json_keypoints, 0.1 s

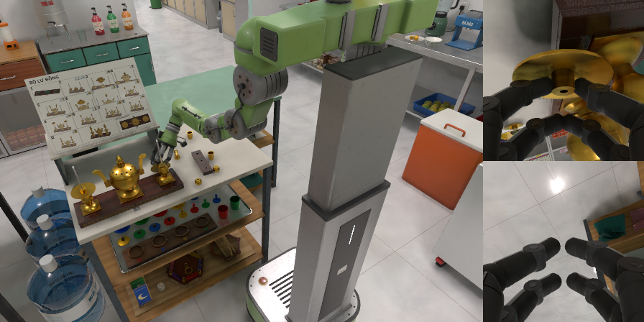R 388 -465 217, 22 -10 -97, 42 91 0, 3, tips 19 -10 146, 18 10 146, -18 10 147, -18 -10 147. L 526 420 70, -27 66 -70, -95 -8 29, 15, tips 18 15 146, 18 -16 146, -18 -5 144, -18 6 143. Base. Camera -589 660 901, 68 -40 -61, -52 -85 -3
{"right": {"points": [361.1, -453.3, 333.5, 382.8, -476.1, 217.1, 392.6, -454.8, 217.1], "thumb": [18.9, -10.0, 146.5], "index": [18.4, 9.5, 146.2], "middle": [-18.4, 10.1, 146.6], "ring": [-18.4, -10.0, 146.5]}, "left": {"points": [558.8, 340.3, 153.5, 509.7, 418.5, 74.9, 543.0, 421.3, 64.6], "thumb": [18.2, 15.0, 146.1], "index": [18.4, -16.0, 145.5], "middle": [-18.4, -5.4, 143.5], "ring": [-18.4, 5.8, 143.2]}, "base": [0.0, 0.0, 0.000]}

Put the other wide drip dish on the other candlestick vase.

{"right": {"points": [360.8, -453.5, 333.4, 382.6, -476.3, 217.0, 392.5, -454.9, 217.0], "thumb": [18.9, -10.2, 146.6], "index": [18.4, 9.7, 146.3], "middle": [-18.4, 10.1, 146.3], "ring": [-18.4, -10.3, 146.6]}, "left": {"points": [567.0, 339.6, 176.5, 525.1, 418.5, 95.6, 544.2, 420.1, 89.8], "thumb": [18.3, 1.5, 140.0], "index": [18.4, 2.9, 137.6], "middle": [-18.4, 6.8, 137.1], "ring": [-18.4, -6.2, 137.2]}, "base": [0.0, 0.1, 0.000]}
